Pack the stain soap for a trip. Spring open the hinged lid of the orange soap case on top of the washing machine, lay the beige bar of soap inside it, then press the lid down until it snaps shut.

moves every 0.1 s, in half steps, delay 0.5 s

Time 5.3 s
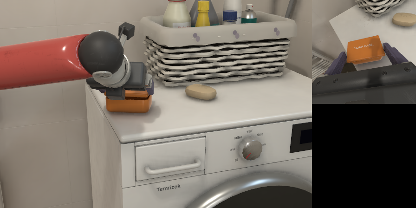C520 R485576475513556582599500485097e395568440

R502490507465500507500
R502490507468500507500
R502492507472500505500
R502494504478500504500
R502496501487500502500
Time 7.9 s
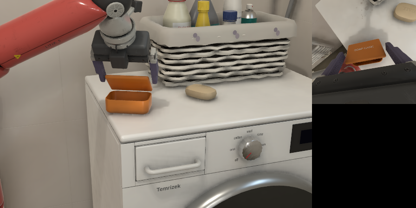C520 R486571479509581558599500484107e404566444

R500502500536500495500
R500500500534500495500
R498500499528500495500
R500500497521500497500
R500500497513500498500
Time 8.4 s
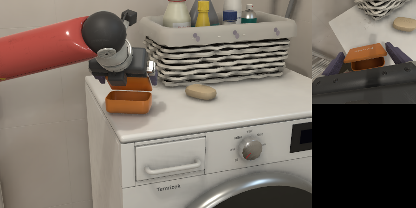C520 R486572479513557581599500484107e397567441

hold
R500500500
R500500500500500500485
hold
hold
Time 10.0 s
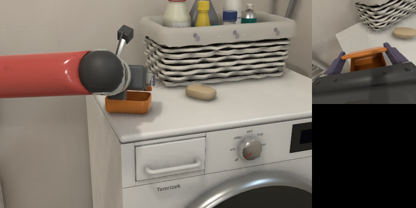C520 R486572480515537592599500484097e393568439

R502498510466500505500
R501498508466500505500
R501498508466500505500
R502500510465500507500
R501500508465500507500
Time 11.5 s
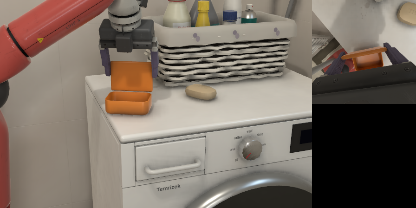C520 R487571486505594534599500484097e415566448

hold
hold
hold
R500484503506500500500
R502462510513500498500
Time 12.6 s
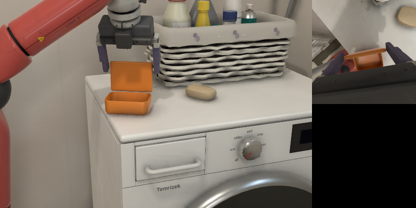C520 R487568487505593536599500484107e417566449

R583534508510534495500
R582542494510532495500
R580546487510530495500
R577546482508530494500
R567542484508526494500
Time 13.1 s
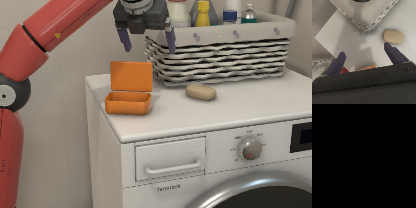C520 R498559499518586549594499467100e425567452

R550532488507520495500
R529518491503512497500
hold
hold
hold
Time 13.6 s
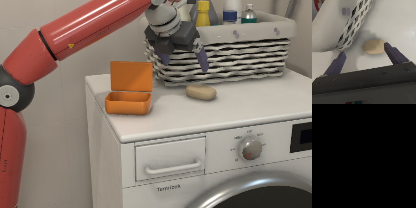C520 R521571499537580547579500439099e427568452

hold
hold
hold
R498498496
hold
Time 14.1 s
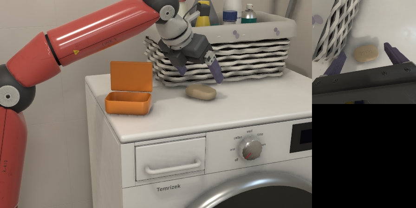C520 R529575498543578545573500431099e427568452

hold
R498500499
R500514500
R502528501
R503534503500498500500
R503528503
R501516498
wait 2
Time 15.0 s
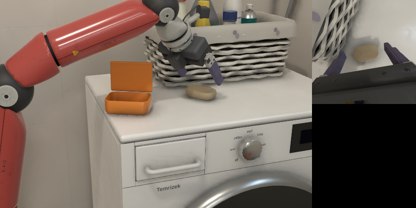C520 R529577498543578545573500431099e426568452

R498498499
R498498499500500500469
hold
hold
hold
hold
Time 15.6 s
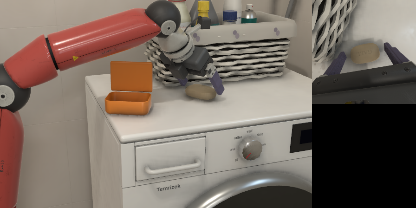C520 R529583499543578546573500432099e425567452

hold
R498496496503500500492
R495476490500496500500
R489454480500490500500
R479446460500480500500
R469454441500470500500
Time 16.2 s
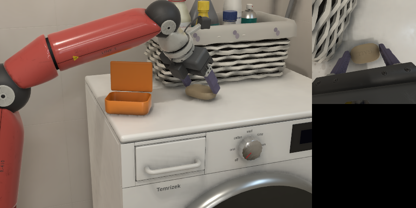C520 R529583499543578546573500432075e425567452

R464468432502464501500
R461480426502462501500
R459488425500462500500
R457490428500462500500
R443492440502464501500
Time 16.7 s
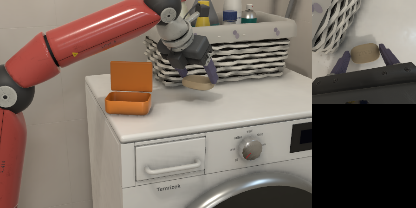C520 R526574493538578550580500440075e427568451

R429496457502470501500
R417500486500480500500
R411504511500490500500
R412506522500494500500
R417506523499496502500
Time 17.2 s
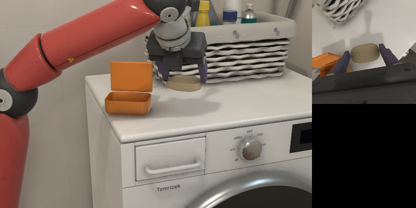C520 R517570476521578559594500467075e430568447

R433504519499496502500
R451504513
R475502505
hold
R500498497
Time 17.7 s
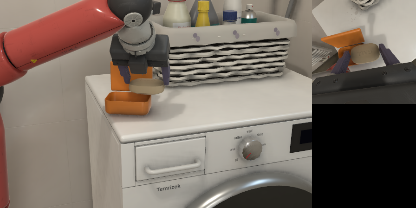C520 R494571474511577562599500483075e413566446

hold
R500500497
R500512500
R499526502
R499530502
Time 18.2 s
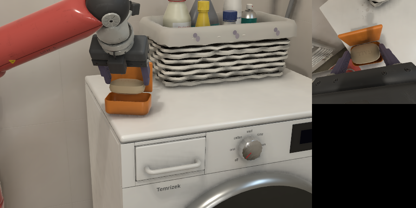C520 R485571477509578562599501485075e403566445

R500526500
R500516500
R498506499500500500510
R500500497500500500508
hold
hold
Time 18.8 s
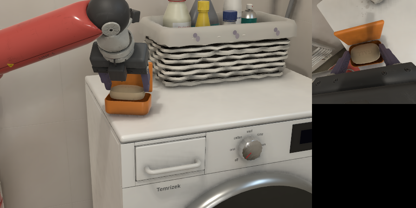C520 R485576477509578562599501485075e401567445

hold
hold
hold
R500480503506500500500
R500460506513500498481
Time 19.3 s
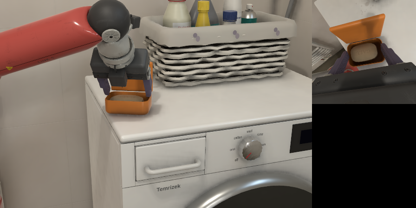C520 R485578477509578562599501485083e400567445

R502438510518502497500
R504426517522502496500
R505424528525500495500
R507434541522500496500
R511462552
R510490556506500500500
R506518542
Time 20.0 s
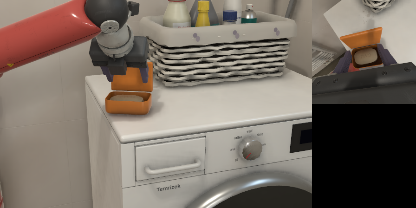C520 R486568479511571569599501484064e402567445

R503532518
R496524486
R493512459
R490506441
R490512436
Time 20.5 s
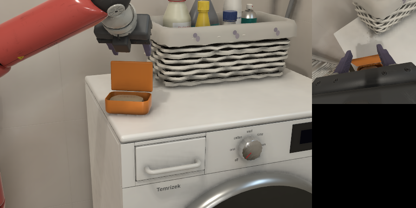C520 R488558491512562578599500484064e406566445

R490518441
R492526451
R495530464
R495532475
R497530482
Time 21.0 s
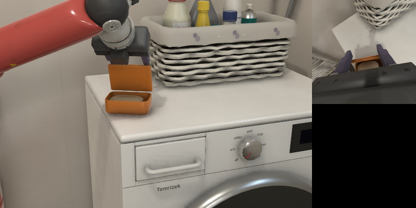C520 R486563484513562578599500484064e402566445

R497528485
R498522490
R500516494
R500512497
R500510497
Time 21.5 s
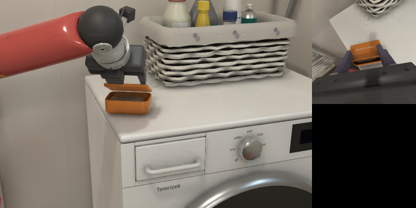C520 R485571474513561578599500484064e398567444

R498506499
hold
hold
hold
R500484494
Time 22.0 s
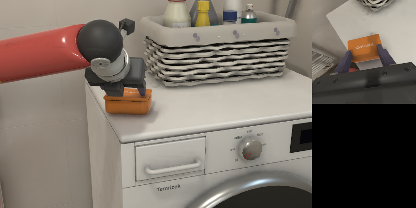C520 R484576472513562578599500484064e397567444

R498466487500500500540
R494452471500500500540
R491450455500500500540
R492454448500500500527
R492462448
R494474458
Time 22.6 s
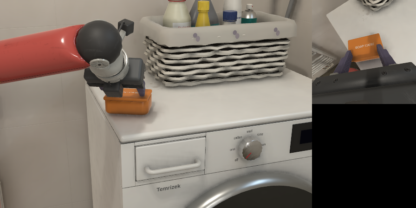C520 R484575471513561578599500484064e397567444

R495482472
R496490486
hold
hold
hold
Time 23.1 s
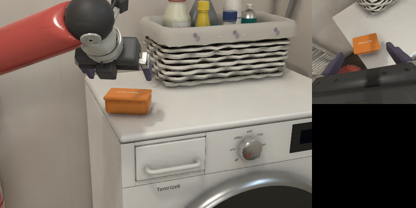C520 R482563461513562578599500484110e403566443

hold
R501500498
hold
R503500500
hold
R500500500
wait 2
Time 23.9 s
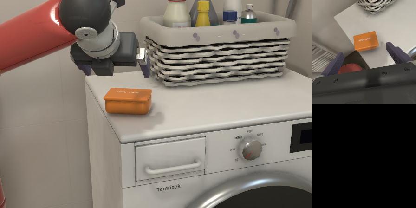C520 R481561457513562578599500484110e405566443

hold
hold
hold
hold
hold
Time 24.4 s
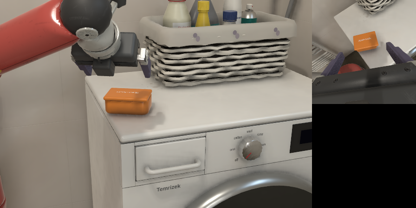C520 R482561457513562578599500484110e405566443

hold
hold
hold
hold
hold
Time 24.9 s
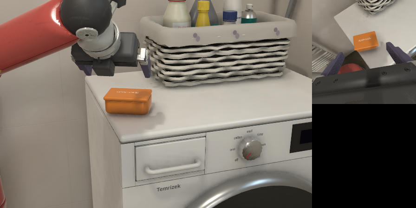C520 R482561457513562578599500484110e405566443

done
